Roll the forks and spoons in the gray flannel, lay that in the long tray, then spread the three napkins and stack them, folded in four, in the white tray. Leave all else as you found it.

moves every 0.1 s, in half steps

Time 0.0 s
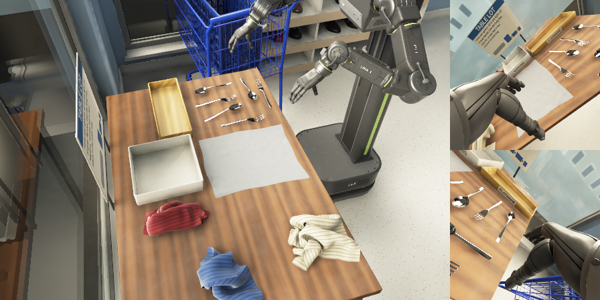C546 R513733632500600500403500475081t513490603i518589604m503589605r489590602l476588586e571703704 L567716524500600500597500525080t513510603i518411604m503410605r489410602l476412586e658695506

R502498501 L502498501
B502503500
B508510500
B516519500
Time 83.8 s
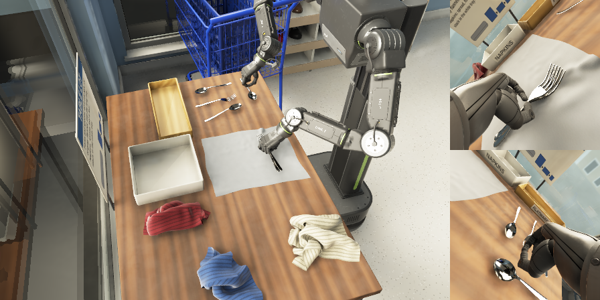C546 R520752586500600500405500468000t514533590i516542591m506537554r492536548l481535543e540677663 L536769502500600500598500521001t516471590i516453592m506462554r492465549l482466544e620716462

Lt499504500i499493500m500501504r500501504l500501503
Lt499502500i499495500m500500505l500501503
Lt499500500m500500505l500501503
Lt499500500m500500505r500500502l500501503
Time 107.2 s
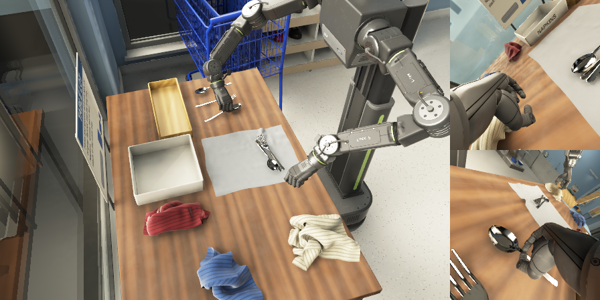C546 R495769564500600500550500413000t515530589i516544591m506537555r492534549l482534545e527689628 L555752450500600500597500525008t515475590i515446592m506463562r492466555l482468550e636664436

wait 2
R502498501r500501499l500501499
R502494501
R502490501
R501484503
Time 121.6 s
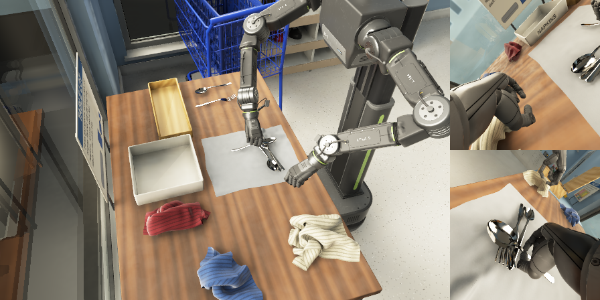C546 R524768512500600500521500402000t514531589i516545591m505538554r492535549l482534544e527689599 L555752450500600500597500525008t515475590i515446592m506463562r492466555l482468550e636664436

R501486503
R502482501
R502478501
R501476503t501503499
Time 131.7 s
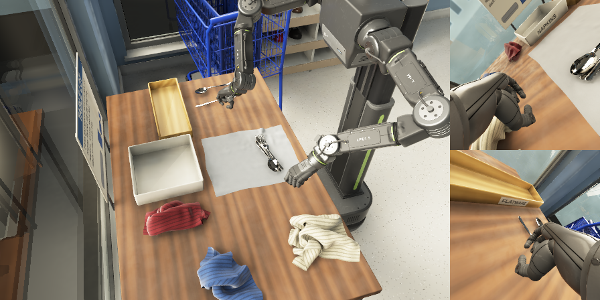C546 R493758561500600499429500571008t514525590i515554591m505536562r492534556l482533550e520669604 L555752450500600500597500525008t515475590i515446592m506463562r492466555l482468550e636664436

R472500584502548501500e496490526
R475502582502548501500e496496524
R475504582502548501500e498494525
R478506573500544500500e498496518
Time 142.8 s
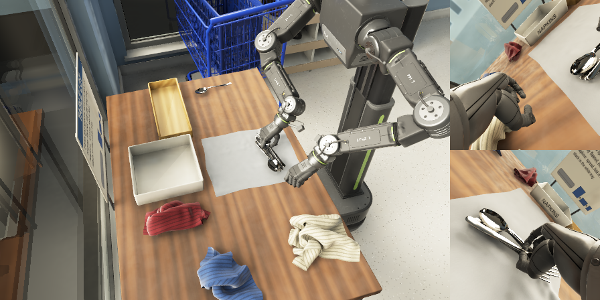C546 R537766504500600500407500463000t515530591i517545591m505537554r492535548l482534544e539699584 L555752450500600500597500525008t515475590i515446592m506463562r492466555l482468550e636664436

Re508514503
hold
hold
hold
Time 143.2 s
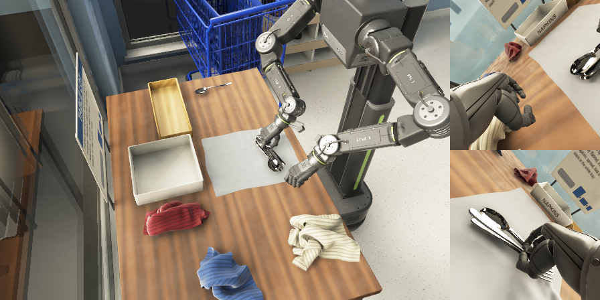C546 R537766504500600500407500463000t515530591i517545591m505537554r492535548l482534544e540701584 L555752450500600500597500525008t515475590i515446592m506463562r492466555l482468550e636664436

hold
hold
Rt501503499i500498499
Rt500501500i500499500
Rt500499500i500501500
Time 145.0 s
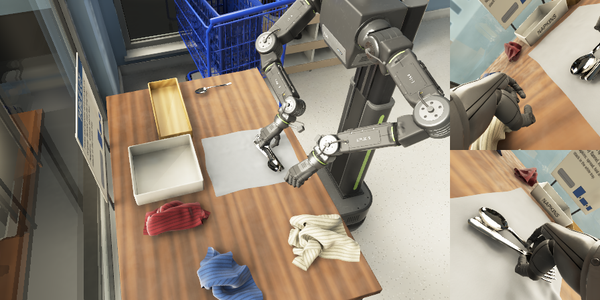C546 R537766504500600500407500463008t514525591i514555592m505537562r492534555l482532549e540701584 L555752450500600500597500525008t515475590i515446592m506463562r492466555l482468550e636664436

Rl500501501
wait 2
R501496503
R501492503e505506504
R501484503e504508506
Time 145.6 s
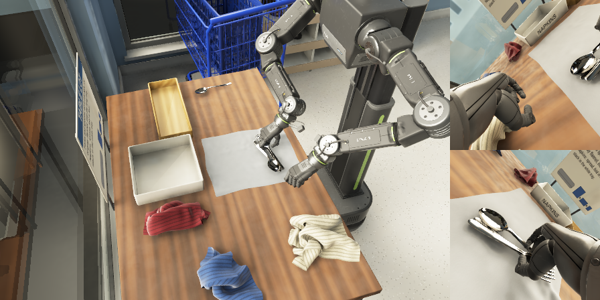C546 R537766504500600500407500463007t514525591i514554592m505537562r492534556l482533550e540701584 L555752450500600500597500525008t515475590i515446592m506463562r492466555l482468550e636664436

R501476503e501504504
R498468506500502500500e484480497
R493464508500504500500e472454491
R482468522500508500500e461436491
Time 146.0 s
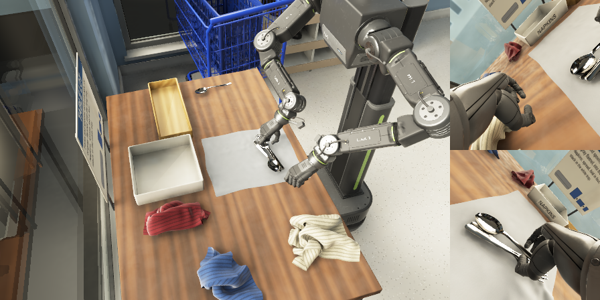C546 R536761505500600500407500464007t514525591i514554592m505537562r492534556l482533550e538699585 L555752450500600500597500525008t515475590i515446592m506463562r492466555l482468550e636664436

R470472534500514500500e458432499
R455482553500522500500e458436511
R443486565500530500500e460440520
R435490575500534500500e463448530
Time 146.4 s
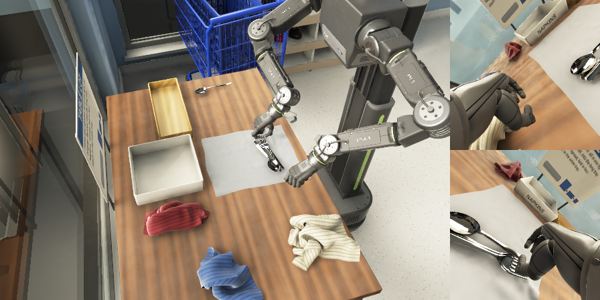C546 R529758513500600499403499477007t514525591i514554592m505537562r492534556l482533550e531688586 L555752450500600500597500525008t515475590i515446592m506463562r492466555l482468550e636664436

R429492580502536501500e467454535
R429494580503536499500e471458537
R429494580503536499500e474458535
R430494578500536500500e475450532
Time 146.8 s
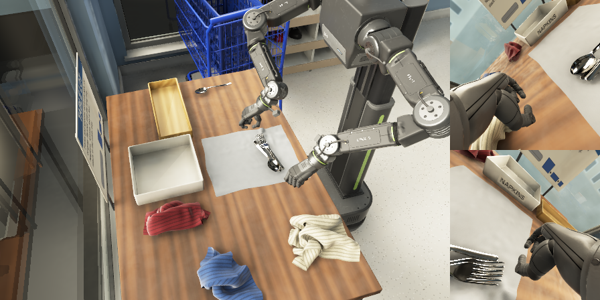C546 R517757526500600500400500497007t514525591i514554592m505537562r492534556l482533550e526681593 L555752450500600500597500525008t515475590i515446592m506463562r492466555l482468550e636664436

R429494580500536500500e477448530
R429494580500538500500e482458530
R432494583500538500500e485474539
R438496587502538501500e488486549
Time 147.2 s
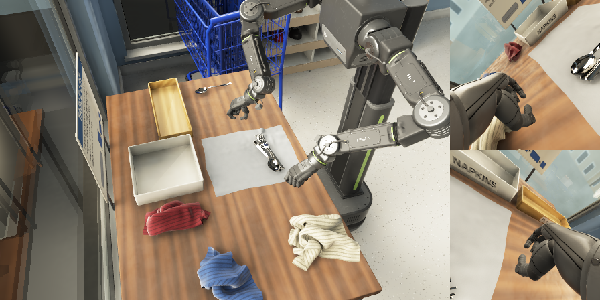C546 R505756539500600499402500519007t514525591i514554592m505537562r492534556l482533550e522674599 L555752450500600500597500525008t515475590i515446592m506463562r492466555l482468550e636664436

R443496589502538501500e489484545
R450498593502538501500e489472539
R456500595500538500500e489458532
R457500597500540500500e491466533
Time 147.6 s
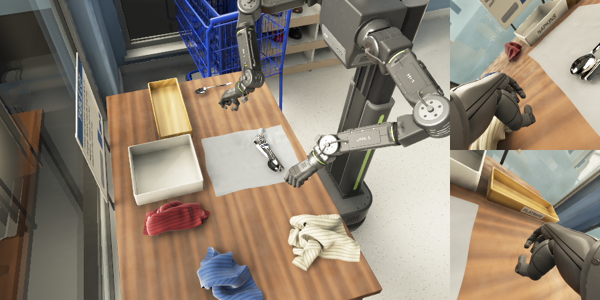C546 R497757554500600499408500539007t514525591i514554592m505537562r492534556l482533550e520670606 L555752450500600500597500525008t515475590i515446592m506463562r492466555l482468550e636664436

R459500598500540500500e494480542
R458500600500540500500e496490549
R458500600500540500500
R458502600500540500500
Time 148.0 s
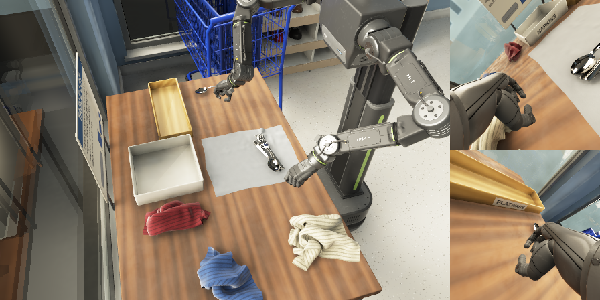C546 R489757571500600499420500560007t514525591i514554592m505537562r492534556l482533550e519666615 L555752450500600500597500525008t515475590i515446592m506463562r492466555l482468550e636664436

R459502598502540501500 L502498501
R461502599503540499500
R461502599502540501500e505502542
R460502601500540500500e506500544
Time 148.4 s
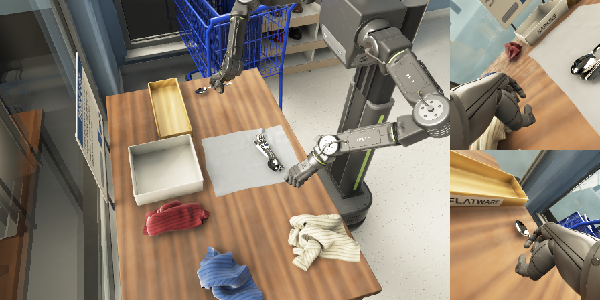C546 R483757587500600500436500577007t514525591i514554592m505537562r492534556l482533550e520667623 L555752450500600500597500525008t515475590i515446592m506463562r492466555l482468550e636664436

R459502598500538500500e506500538
R462504591500536500500
R467506580500532500500
R475514563500526500500
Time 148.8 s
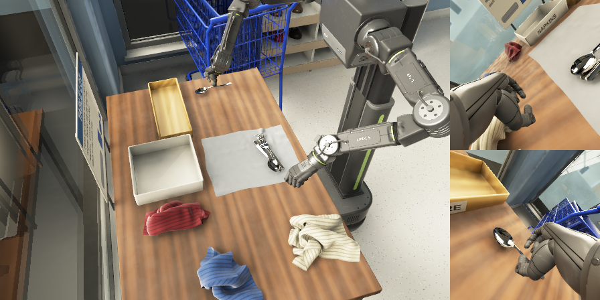C546 R476758601500600499453501588007t514525591i514554592m505537562r492534556l482533550e521668630 L555752450500600500597500525008t515475590i515446592m506463562r492466555l482468550e636664436

R485520546500518500500
R491522527
R496522511
R501520503
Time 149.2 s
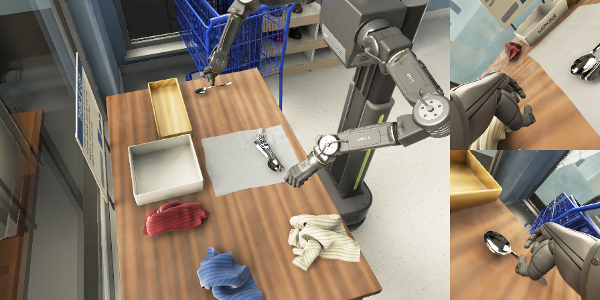C546 R475762606500600499458501591007t514525591i514554592m505537562r492534556l482533550e522671631 L555752450500600500597500525008t515475590i515446592m506463562r492466555l482468550e636664436

R502514501
R502508501
hold
hold
hold
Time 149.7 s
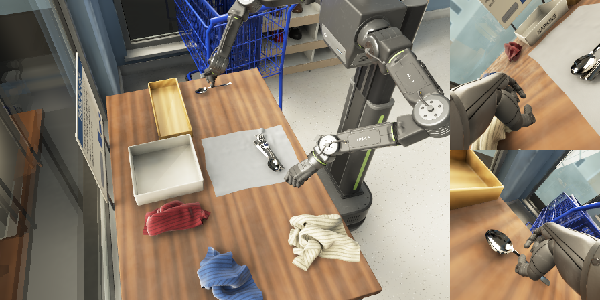C546 R475764606500600500458500591007t514525591i514554592m505537562r492534556l482533550e522672630 L555752450500600500597500525008t515475590i515446592m506463562r492466555l482468550e636664436

R501500503
R501502503
R501506503
R502510501
R502512501
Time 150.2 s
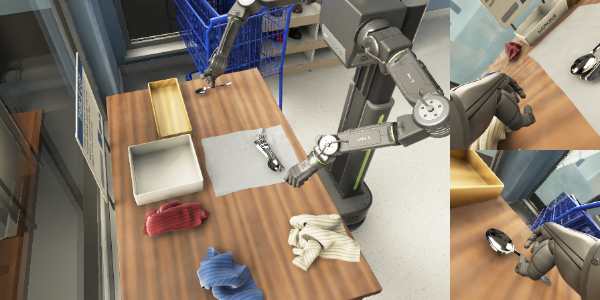C546 R475765606500600500458500591007t514525591i514554592m505537562r492534556l482533550e522673630 L555752450500600500597500525008t515475590i515446592m506463562r492466555l482468550e636664436

R502512501
R502512501
R501512503
R501512503
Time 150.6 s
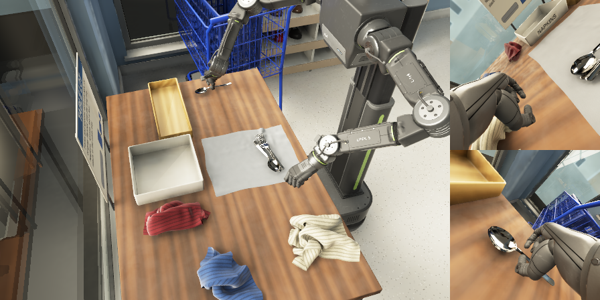C546 R475767606500600500458500591007t514525591i514554592m505537562r492534556l482533550e522674629 L555752450500600500597500525008t515475590i515446592m506463562r492466555l482468550e636664436

R501512503
hold
R501506503
hold
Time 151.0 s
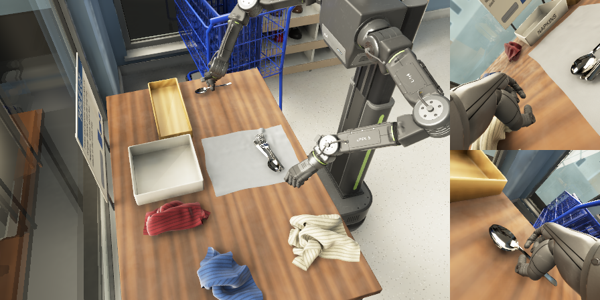C546 R475769606500600500458500591007t514525591i514554592m505537562r492534556l482533550e523676628 L555752450500600500597500525008t515475590i515446592m506463562r492466555l482468550e636664436

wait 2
Rt500501500i500497500
Rt500504500i501494500
hold
Ri501494500
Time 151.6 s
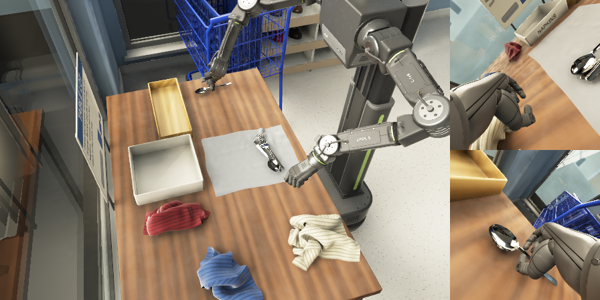C546 R475769606500600500458500591002t514528591i515550592m505537562r492534556l482533550e523676628 L555752450500600500597500525008t515475590i515446592m506463562r492466555l482468550e636664436

Ri500494500
Rt500502500i500495500
Rt500503500i500496499
Rt500501499
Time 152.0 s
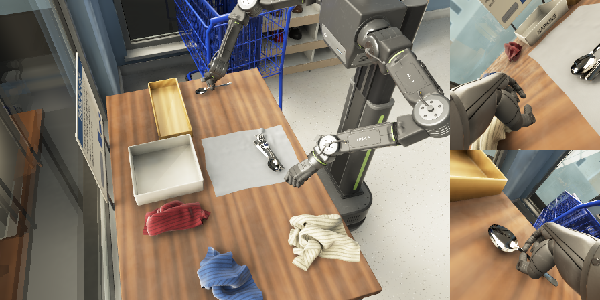C546 R475769606500600500458500591000t514530591i516545593m505537562r492534556l482533550e523676628 L555752450500600500597500525008t515475590i515446592m506463562r492466555l482468550e636664436

Rt501503497i501496497m500500498r500500498l500500498
R502500501m500500497
Rt501505498i501495497r500500497l501500498
Rm500500497l501500498
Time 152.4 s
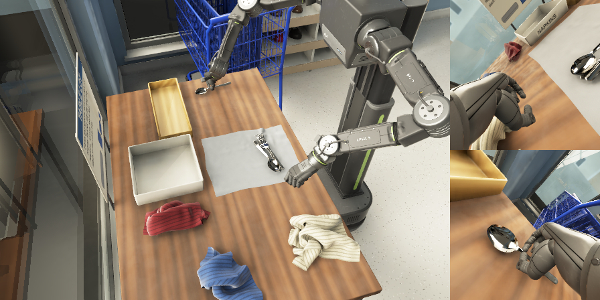C546 R475769606500600500458500591000t515530589i516544591m506537559r492534554l482533548e523676628 L555752450500600500597500525008t515475590i515446592m506463562r492466555l482468550e636664436

Rr500500498
Rm500500497r500500498l500500498
hold
Rm500500498r500500498l500500498
hold
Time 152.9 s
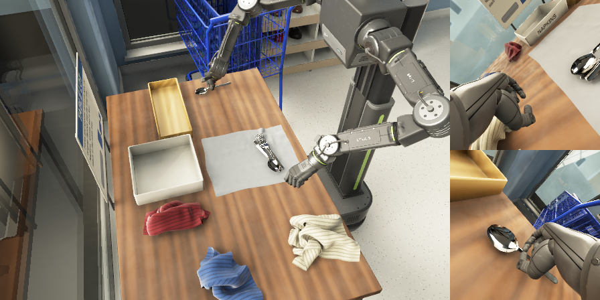C546 R475769606500600500458500591000t515531590i516543591m506537555r492533550l482533545e523676628 L555752450500600500597500525008t515475590i515446592m506463562r492466555l482468550e636664436

hold
R501498503m500501499r500501499l500501499
R501494503
R501490503
R501484503e496486499
R501478503r499501499l500501500
